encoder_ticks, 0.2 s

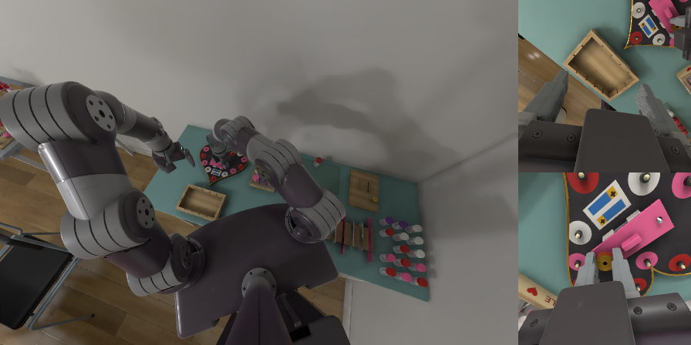R joints -25 67 23 53 0 37 -91, 507 23 54, -1 0 -100, 90 45 -1, 22. L joints 0 24 16 109 0 32 0, 425 190 259, 0 0 -100, 0 -100 0, 94. Torso joints 805. Base. Head -17 63. Camera 2 -18 880, 43 -14 -89, -30 -95 0
1761,2812,2314,2647,2051,2470,1008,22,2049,2318,2225,3284,2047,2413,2048,94,805,0,0,2048,1851,2766

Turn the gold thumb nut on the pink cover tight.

1761,2815,2315,2646,2053,2466,1307,0,2049,2319,2224,3284,2047,2414,2048,94,804,0,0,2048,1851,2766
